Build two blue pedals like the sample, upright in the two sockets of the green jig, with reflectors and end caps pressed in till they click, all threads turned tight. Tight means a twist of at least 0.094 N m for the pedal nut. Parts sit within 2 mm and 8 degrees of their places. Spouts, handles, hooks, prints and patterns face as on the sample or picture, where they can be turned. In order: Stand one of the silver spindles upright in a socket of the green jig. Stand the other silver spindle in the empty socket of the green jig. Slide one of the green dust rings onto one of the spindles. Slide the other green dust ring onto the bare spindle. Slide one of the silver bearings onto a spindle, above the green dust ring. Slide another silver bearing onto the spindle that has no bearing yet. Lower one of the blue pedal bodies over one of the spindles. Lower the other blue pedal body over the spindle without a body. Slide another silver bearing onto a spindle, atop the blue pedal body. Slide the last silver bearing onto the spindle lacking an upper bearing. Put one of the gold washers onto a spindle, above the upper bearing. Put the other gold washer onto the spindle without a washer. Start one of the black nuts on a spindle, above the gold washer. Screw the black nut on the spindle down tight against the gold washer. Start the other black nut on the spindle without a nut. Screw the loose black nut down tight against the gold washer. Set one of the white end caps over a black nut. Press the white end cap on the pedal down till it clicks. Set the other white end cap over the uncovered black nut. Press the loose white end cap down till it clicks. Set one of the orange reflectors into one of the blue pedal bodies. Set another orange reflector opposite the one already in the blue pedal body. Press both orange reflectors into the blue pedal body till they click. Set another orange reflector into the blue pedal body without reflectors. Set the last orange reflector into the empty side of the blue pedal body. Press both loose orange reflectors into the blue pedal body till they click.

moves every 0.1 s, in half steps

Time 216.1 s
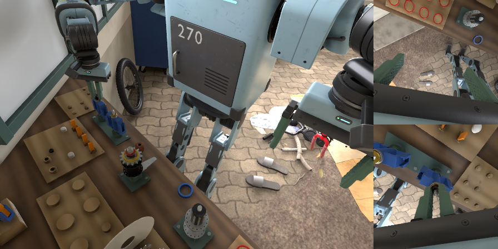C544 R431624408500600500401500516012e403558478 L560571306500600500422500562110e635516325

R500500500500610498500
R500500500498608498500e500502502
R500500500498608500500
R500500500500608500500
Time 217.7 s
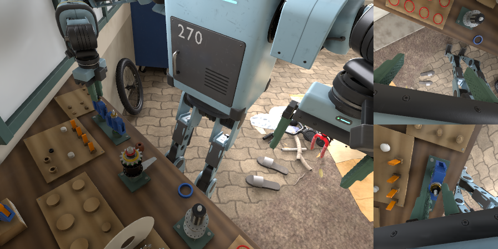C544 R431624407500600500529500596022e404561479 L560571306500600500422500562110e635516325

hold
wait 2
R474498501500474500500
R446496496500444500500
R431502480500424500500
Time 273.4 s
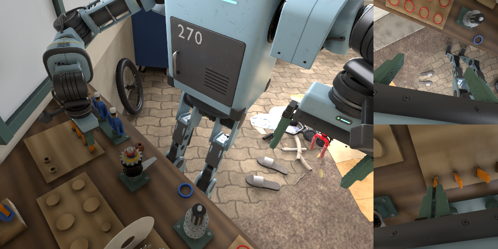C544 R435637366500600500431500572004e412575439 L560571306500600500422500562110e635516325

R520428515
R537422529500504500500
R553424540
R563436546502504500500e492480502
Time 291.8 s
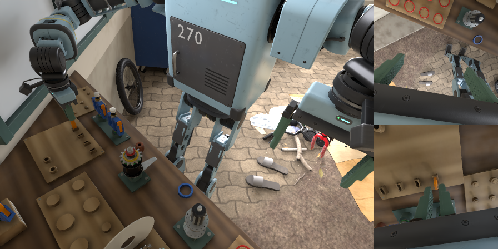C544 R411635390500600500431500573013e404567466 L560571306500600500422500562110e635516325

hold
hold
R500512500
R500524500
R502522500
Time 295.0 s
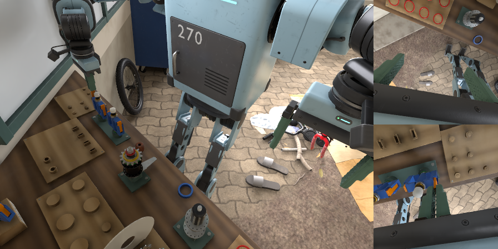C544 R426619414500600500433500574004e405557487 L560571306500600500422500562110e635516325

R500516498
R500520500e500498500
R500522500500498500500
R498524500500496500500
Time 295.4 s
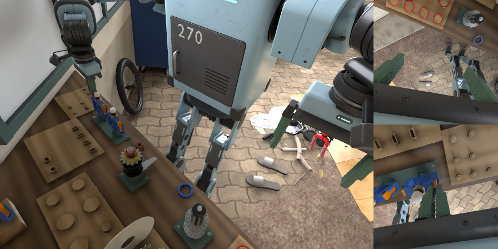C544 R426624414500600500433500574004e405558487 L560571306500600500422500562110e635515325

R500526500500496500500
R500516498
hold
hold
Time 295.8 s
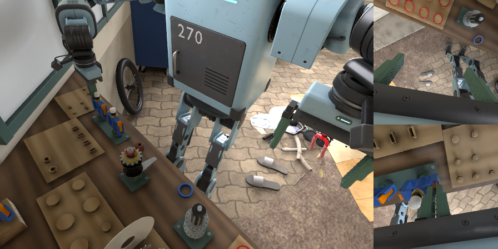C544 R426626413500600500432500573004e406559486 L560571306500600500422500562110e635515325

hold
R500500500500498500510
R500500500500498500509
hold
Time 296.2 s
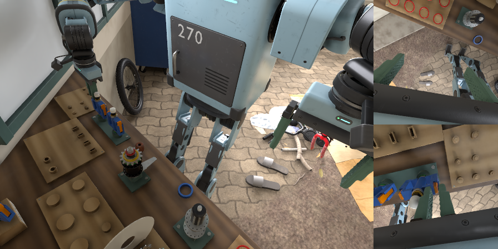C544 R426626413500600500431500572013e406559486 L560571306500600500422500562110e635515325

hold
hold
hold
hold
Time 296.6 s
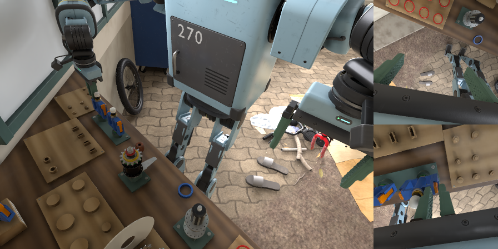C544 R426626413500600500431500572013e406559486 L560571306500600500422500562110e635515325

hold
hold
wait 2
R500470500
R500438500500500500540
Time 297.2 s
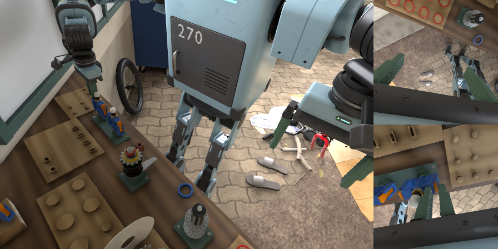C544 R426626414500600500431500572013e406558487 L560571306500600500422500562110e635515325

R504420496500500500540
R508422492500500500536
R514456486
R519500483
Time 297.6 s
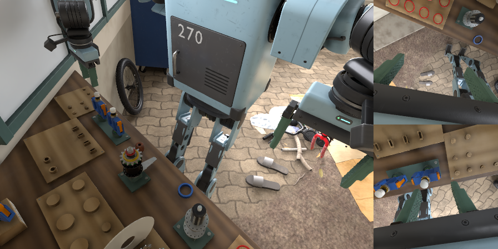C544 R427610412499600500431500572055e404555485 L560571306500600500422500562110e635515325

R521548479
R519576479
R514574486
R508554494
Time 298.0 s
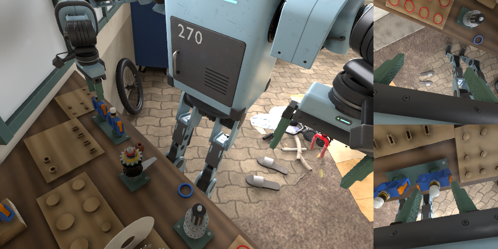C544 R431622408500600500431499572055e405562479 L560571306500600500422500562110e635515325

R502538498
R500528500
R500524500
R500532500500502498500
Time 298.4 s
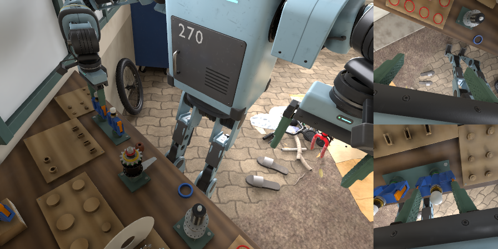C544 R432627407499600500431500572055e405564479 L560571306500600500422500562110e635515325

hold
hold
hold
hold
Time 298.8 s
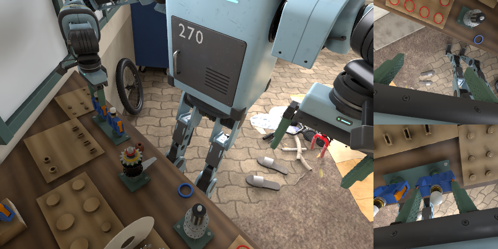C544 R432627407499600500431500573055e405564479 L560572306500600500422500562110e634515325

R498512502e498496500
R500490500
R504460498
R510430496498500500535
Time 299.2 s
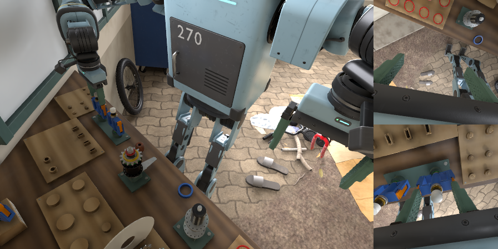C544 R432623407500600500431500573055e404562479 L559571306500600500422500562110e635516324

R520416497
R530412493
R534412489
R534420489
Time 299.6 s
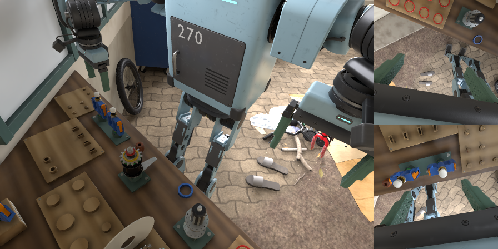C544 R437605405500600499431501573090e402558474 L560571306500600500422500562110e635516325

R528446493
R520472495
R512490496
R504498498
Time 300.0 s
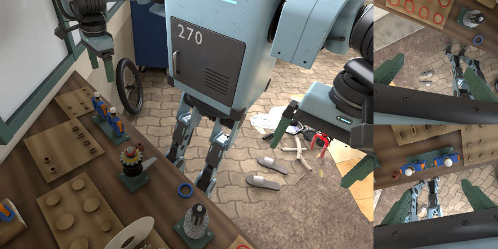C544 R442597404500600500431500573090e402556468 L560571306500600500422500562110e635516325

hold
hold
hold
hold
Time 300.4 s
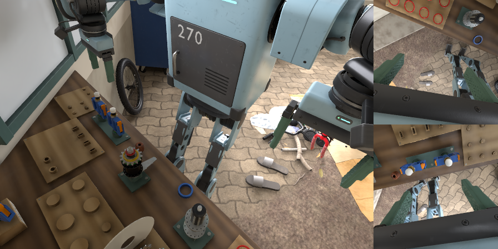C544 R442597404500600500431500573090e402556468 L560571306500600500422500562110e635516325

hold
hold
hold
hold
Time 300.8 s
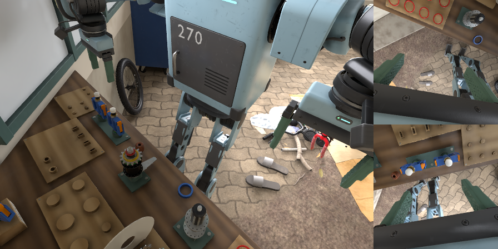C544 R442597404500600500431500573090e402556468 L560571306500600500422500562110e635516325

done
